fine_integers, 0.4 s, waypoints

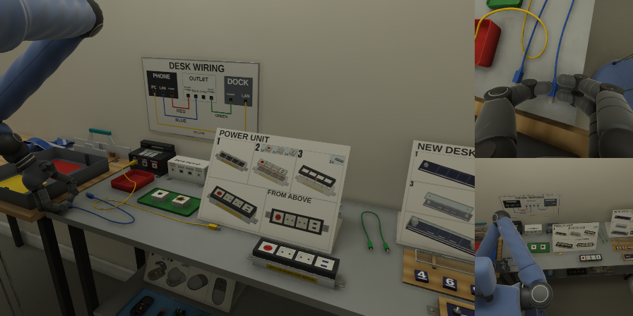R 469 74 17, 28 -45 -85, -96 -12 -26, 6, tips 0 -15 157, 15 14 160, -15 14 160. Base. Camera -197 -862 593, 84 39 -38, 42 -91 0
46914,7400,1678,21087,-19856,8049,621,0,-1450,15725,1517,1403,15954,-1517,1438,15970,0,0,0

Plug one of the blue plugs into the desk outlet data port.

47243,7434,1359,20364,-20643,7643,795,0,-1674,16048,1517,1386,15961,-1517,1483,15981,2,-2,0
